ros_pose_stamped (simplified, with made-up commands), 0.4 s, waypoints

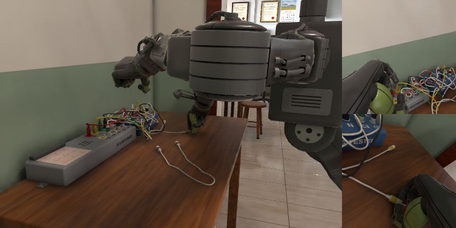R 402 -134 -5, 8 5 -100, 53 -85 0, 0, tips 18 35 105, 19 57 107, 7 43 64, -10 41 57, -21 41 52. L 460 181 218, 28 -58 -76, -92 6 -38, 13, tips 17 -27 107, 17 -67 108, 6 -43 74, -10 -40 66, -21 -39 59. Base. Camera 33 881 333, 40 -89 -23, -91 -41 1
right_pose: {position: {x: 0.4016, y: -0.1338, z: -0.0054}, orientation: {x: -0.960, y: -0.274, z: -0.047, w: 0.013}}
right_gripper: {position: 0.0001}
right_thumb: {thumb_x: 0.0178, thumb_y: 0.0350, thumb_z: 0.1054}
right_index: {index_x: 0.0186, index_y: 0.0567, index_z: 0.1068}
right_middle: {middle_x: 0.0065, middle_y: 0.0434, middle_z: 0.0639}
right_ring: {ring_x: -0.0102, ring_y: 0.0412, ring_z: 0.0571}
right_little: {little_x: -0.0215, little_y: 0.0405, little_z: 0.0517}
left_pose: {position: {x: 0.4604, y: 0.1814, z: 0.2178}, orientation: {x: 0.601, y: -0.722, z: 0.333, w: 0.083}}
left_gripper: {position: 0.0126}
left_thumb: {thumb_x: 0.0173, thumb_y: -0.0273, thumb_z: 0.1068}
left_index: {index_x: 0.0174, index_y: -0.0667, index_z: 0.1078}
left_middle: {middle_x: 0.0064, middle_y: -0.0431, middle_z: 0.0738}
left_ring: {ring_x: -0.0097, ring_y: -0.0400, ring_z: 0.0658}
left_little: {little_x: -0.0215, little_y: -0.0393, little_z: 0.0595}
base: {forward: 0.0000, left: 0.0000, turn_left: 0.000}

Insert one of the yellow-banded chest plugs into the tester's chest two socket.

right_pose: {position: {x: 0.4019, y: -0.1326, z: 0.0115}, orientation: {x: -0.959, y: -0.279, z: -0.047, w: 0.017}}
right_gripper: {position: 0.0004}
right_thumb: {thumb_x: 0.0186, thumb_y: 0.0423, thumb_z: 0.1017}
right_index: {index_x: 0.0197, index_y: 0.0491, index_z: 0.1034}
right_middle: {middle_x: 0.0065, middle_y: 0.0444, middle_z: 0.0631}
right_ring: {ring_x: -0.0105, ring_y: 0.0414, ring_z: 0.0569}
right_little: {little_x: -0.0215, little_y: 0.0415, little_z: 0.0508}
left_pose: {position: {x: 0.4606, y: 0.1813, z: 0.2177}, orientation: {x: 0.601, y: -0.722, z: 0.333, w: 0.083}}
left_gripper: {position: 0.0216}
left_thumb: {thumb_x: 0.0164, thumb_y: -0.0211, thumb_z: 0.1068}
left_index: {index_x: 0.0164, index_y: -0.0727, index_z: 0.1078}
left_middle: {middle_x: 0.0064, middle_y: -0.0433, middle_z: 0.0736}
left_ring: {ring_x: -0.0098, ring_y: -0.0399, ring_z: 0.0658}
left_little: {little_x: -0.0212, little_y: -0.0385, little_z: 0.0588}
base: {forward: 0.0000, left: -0.0001, turn_left: 0.000}
